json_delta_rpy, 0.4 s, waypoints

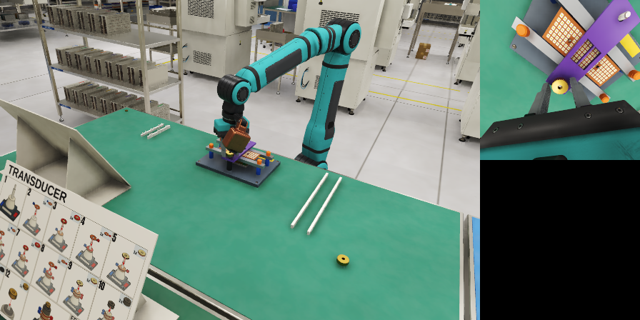R 432 -316 887, 0 -1 -100, -53 85 -1, 39. Camera 1453 -149 1460, -86 -11 -50, -16 99 6

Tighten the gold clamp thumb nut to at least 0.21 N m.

{"arm": {"position": {"x": 0.2, "y": 0.0, "z": -0.3}, "rotation": {"roll": 0.4, "pitch": 0.1, "yaw": 63.2}}}
